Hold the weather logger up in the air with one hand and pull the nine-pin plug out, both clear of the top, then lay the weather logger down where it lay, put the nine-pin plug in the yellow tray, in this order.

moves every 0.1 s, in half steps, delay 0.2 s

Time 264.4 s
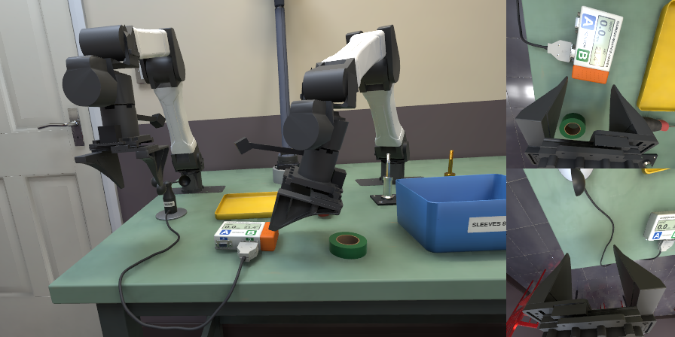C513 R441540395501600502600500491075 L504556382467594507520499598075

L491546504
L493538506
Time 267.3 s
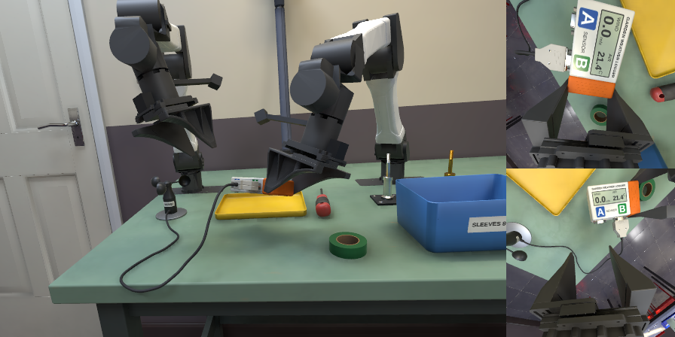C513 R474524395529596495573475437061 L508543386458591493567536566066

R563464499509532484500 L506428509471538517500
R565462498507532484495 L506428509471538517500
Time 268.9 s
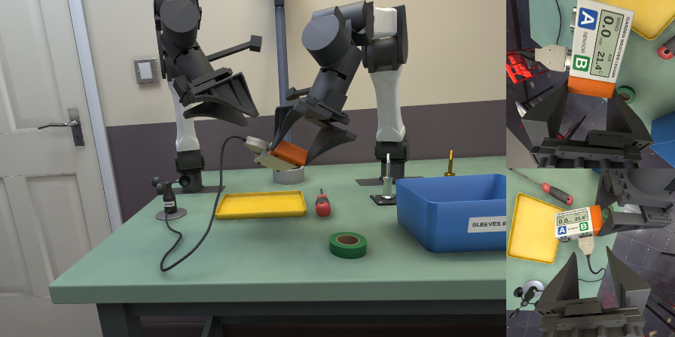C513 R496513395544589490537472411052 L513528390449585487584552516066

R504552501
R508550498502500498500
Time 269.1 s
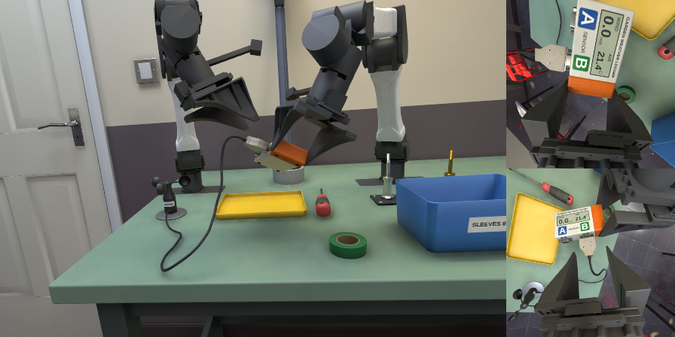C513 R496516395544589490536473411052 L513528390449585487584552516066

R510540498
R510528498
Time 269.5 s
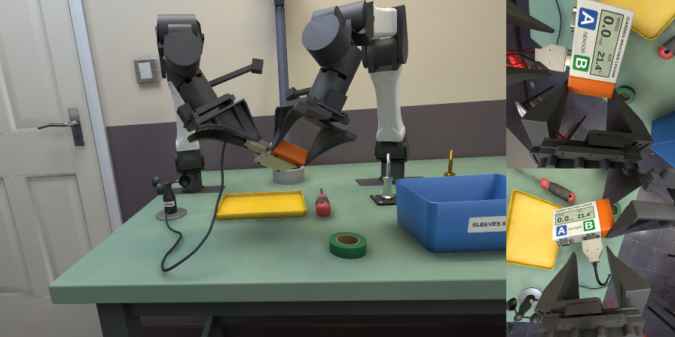C513 R497525395545589492536474410052 L513528390449585487584552516066

R504500501
R505500503500500498460
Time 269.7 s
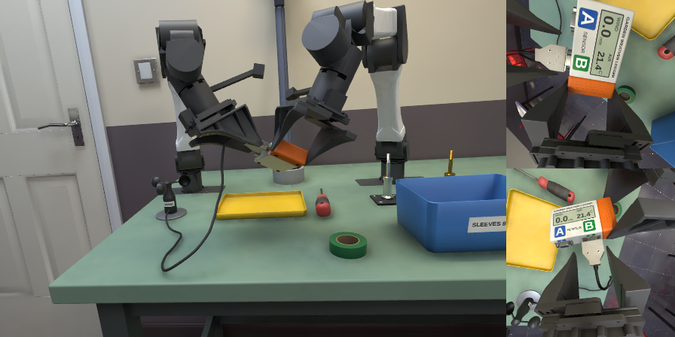C513 R498527395545589492535474410052 L513528390449585487584553516066

hold
hold
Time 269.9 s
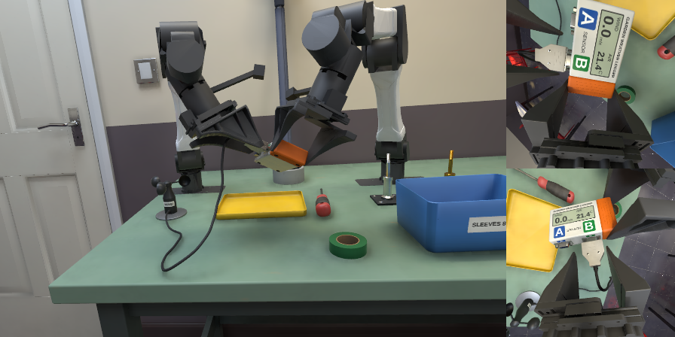C513 R498527395546589492535474410052 L513528390449585487584553516066

hold
hold
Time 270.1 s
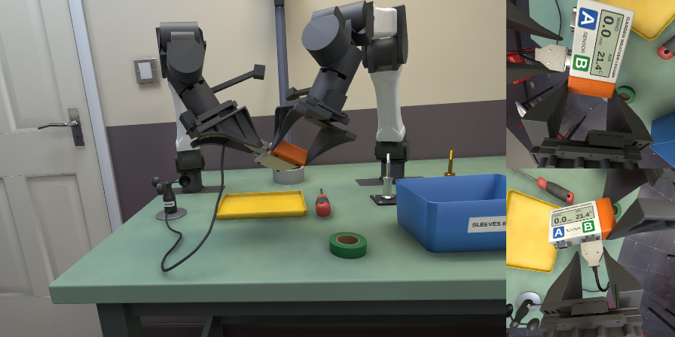C513 R498527394546588491535472410033 L513528390449585487584552516066

hold
R492496500498502502500 L514492507502500498500
R482492492495506505500 L538516516507500484500
R477486487491508506500 L565538527512500471500
R467480481488510509500 L590556538517502457500
R460476474486512509500 L608568546524502448500
R452470469482514510500 L627578556527504437500
R447466464480516511500 L645584565532506430500
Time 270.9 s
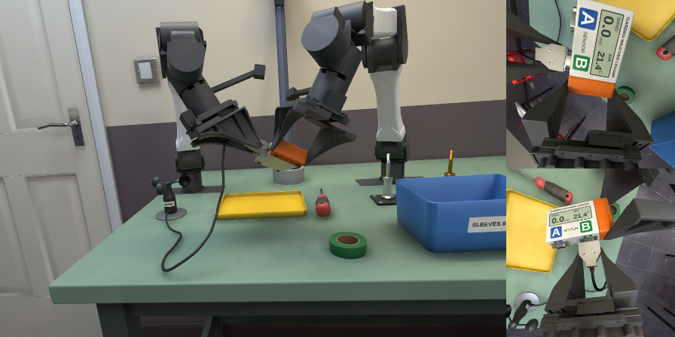C513 R497527394545588490534472410032 L514529390451586488585550517066

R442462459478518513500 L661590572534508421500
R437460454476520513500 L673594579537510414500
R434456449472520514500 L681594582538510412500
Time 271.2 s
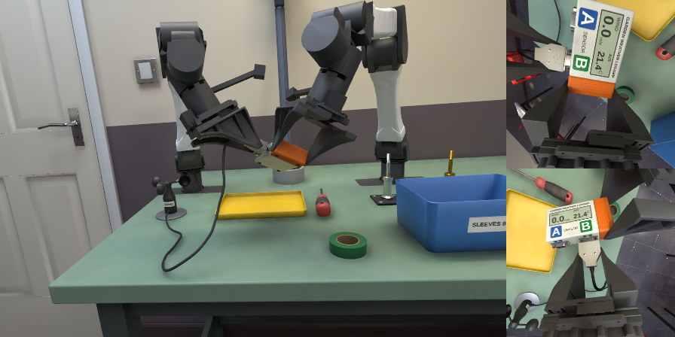C513 R497527394545589490534472410032 L514530390452587488585550517066

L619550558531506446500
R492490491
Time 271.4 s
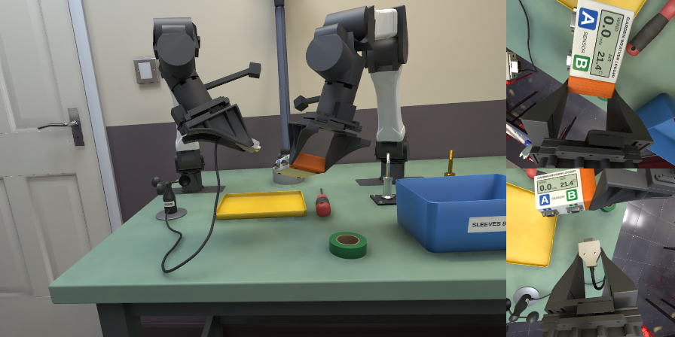C513 R491524390541589482529468410032 L527539396474596497595526519066

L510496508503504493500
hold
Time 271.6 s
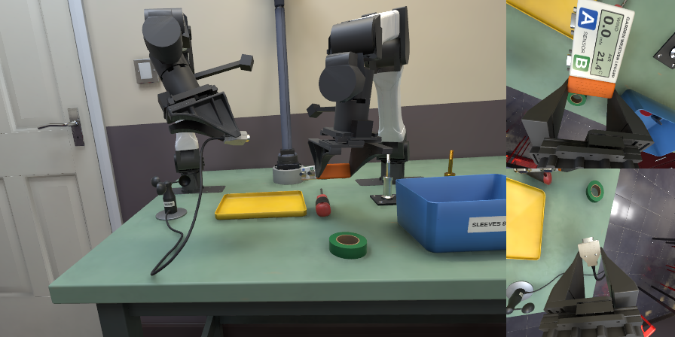C513 R489521387539589476528463411034 L537543401487599507597511519066

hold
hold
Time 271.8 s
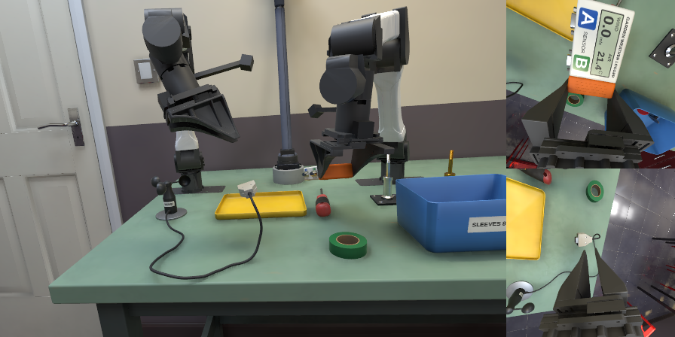C513 R489521387539589476528464411012 L537543401489599507598509519066

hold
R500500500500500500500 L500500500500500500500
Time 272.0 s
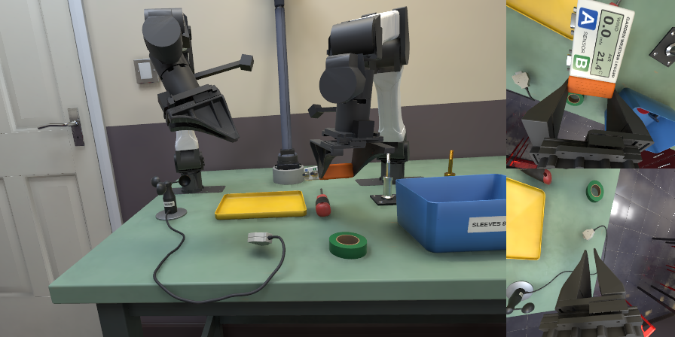C513 R489521388539589476528464411012 L538543401490599506598509519066

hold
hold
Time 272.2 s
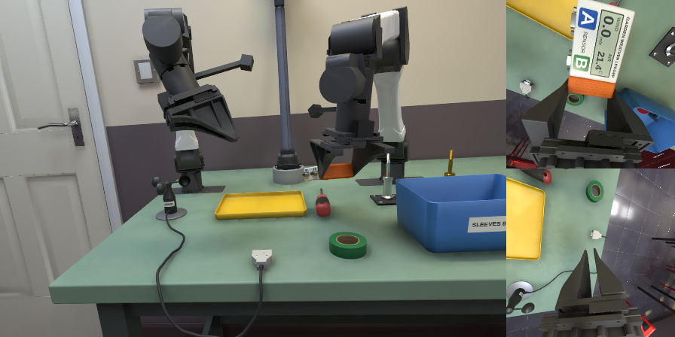C513 R489521387539589476527464411012 L538543401490599506598509519066

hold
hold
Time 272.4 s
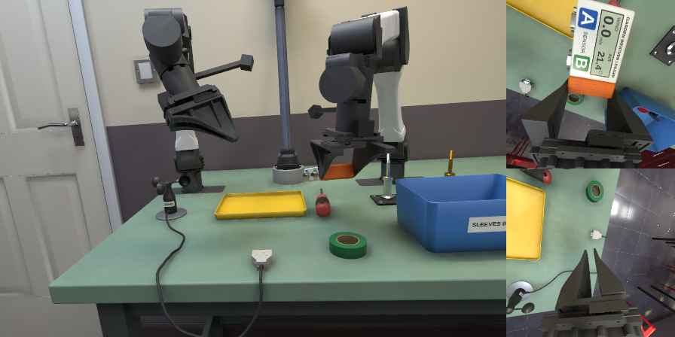C513 R489521387539589476528464411012 L538543400490599505598509519066

hold
R502504498498496502500
R503510495499490506507
R504522489496482511500
R507534486495474515513
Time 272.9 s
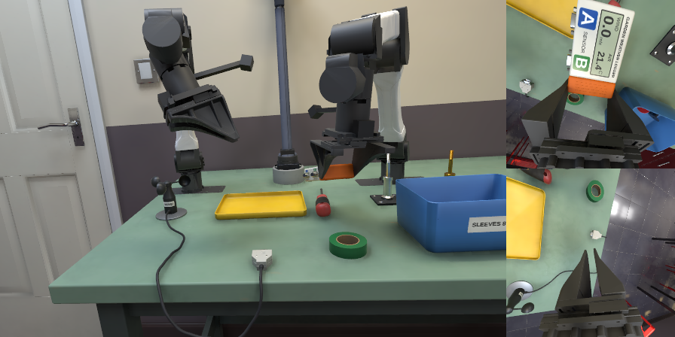C513 R489521387539589476529463411012 L538543400490599505598509519066

R509542484494468520500
R510546479492464522506
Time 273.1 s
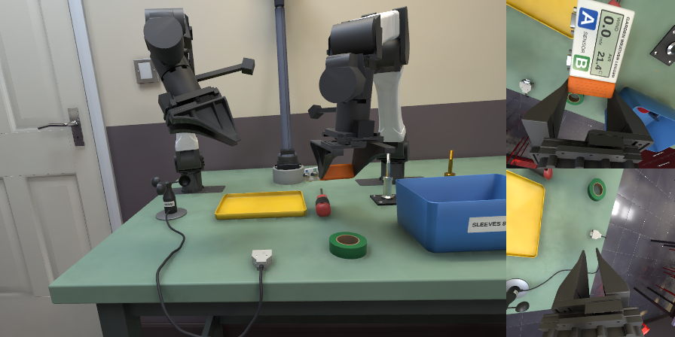C513 R489523387537590477535464414025 L538543400490599505598509519066

R511546477491462524500
R511548477491460524506
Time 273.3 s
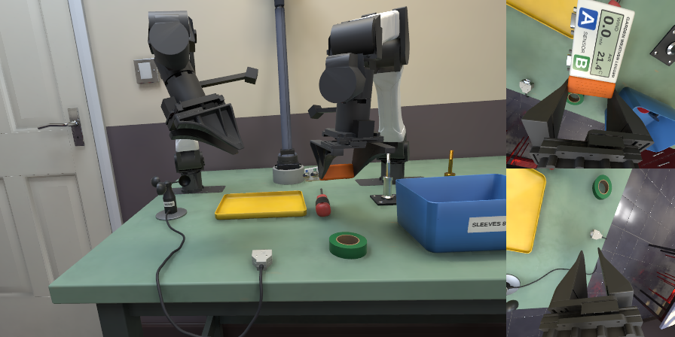C513 R490527385534592479545464418031 L538543400490599505598509519066

R513548477491460524500
R511550475491460524506
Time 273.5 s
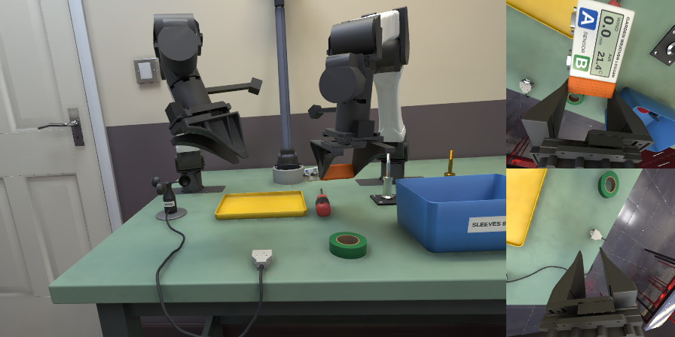C513 R491530383530593480556466425037 L538543400490599505598509519066

R511550475491462524500
R511548475491462526505
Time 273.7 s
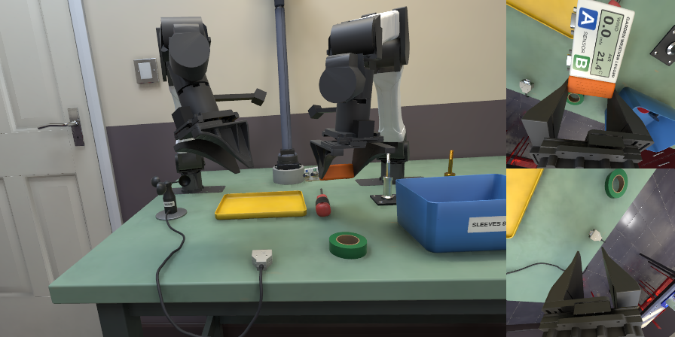C513 R492534382526595481567468433043 L538543400490599505598509519066

R511548475491460524500
R513546475491460524506
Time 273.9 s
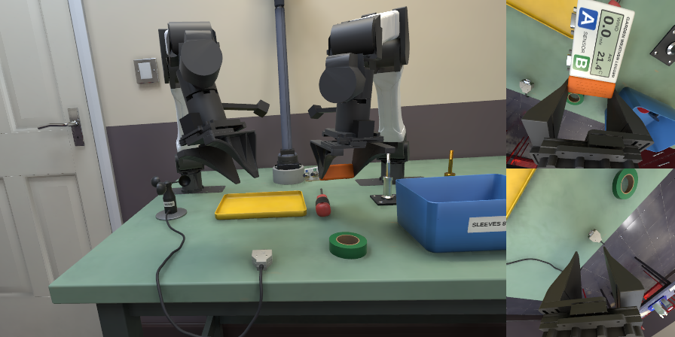C513 R493539380521596481576472441048 L538543400490599505598509519066

R513548475493460524500
R514548472493460524500
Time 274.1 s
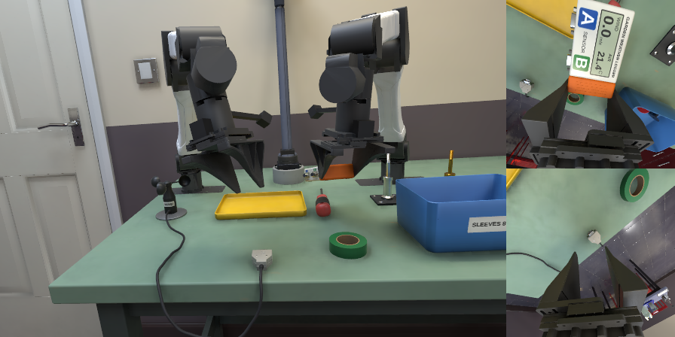C513 R494542378516597480584476452054 L538543400490599505598509519066

R514548472491460524500
R513548473491460524500
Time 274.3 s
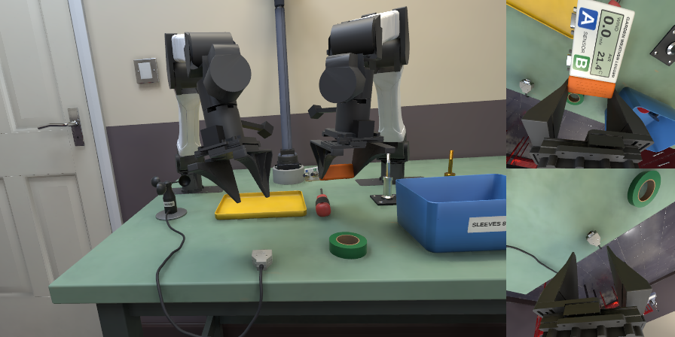C513 R495546376511597480591481462054 L538543400490599505598509519066

R513544475491464524500
R513540477492466522503
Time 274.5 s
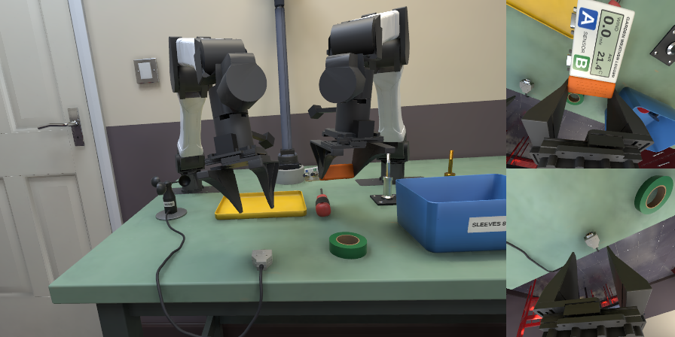C513 R496550374507597478596487473054 L538543400490599505598509519066

R510532481494474518500
R507524486496480511500
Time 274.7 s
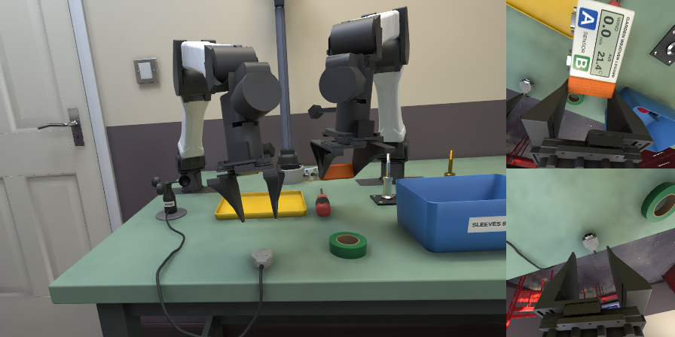C513 R497554372503597476598493484054 L538543400490599505598509519066

R504514491
hold
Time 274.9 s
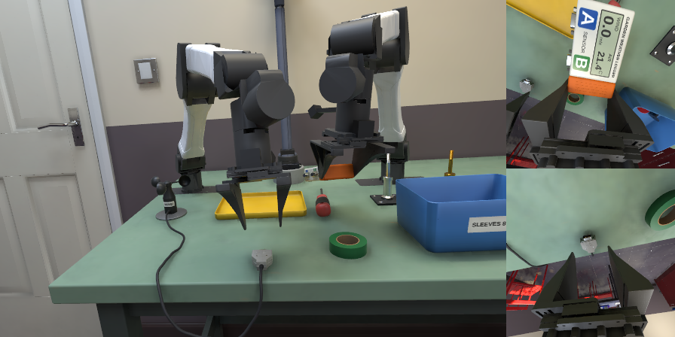C513 R497556371500597475600498492057 L538543400490599505598509519066

R503504495498498502500
hold
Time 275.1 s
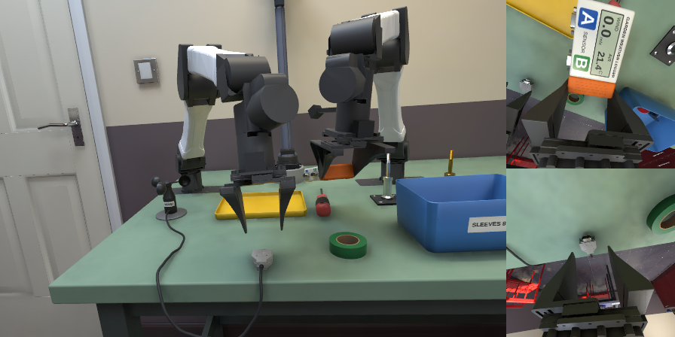C513 R498557370499597475600499494057 L538543400490599505598509519066

hold
hold
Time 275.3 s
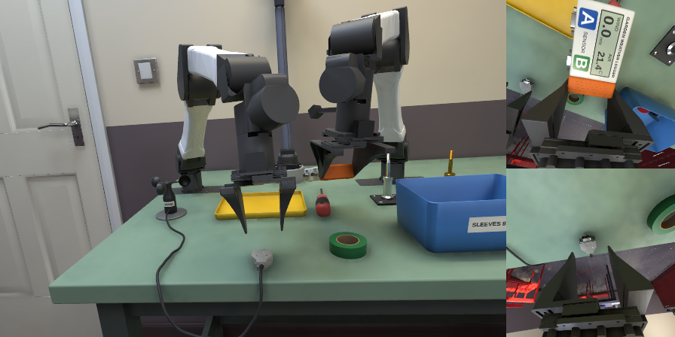C513 R498557370499597475600500494057 L538543400490599505598509519066

R499508494
R496516491498500500500
R495528487
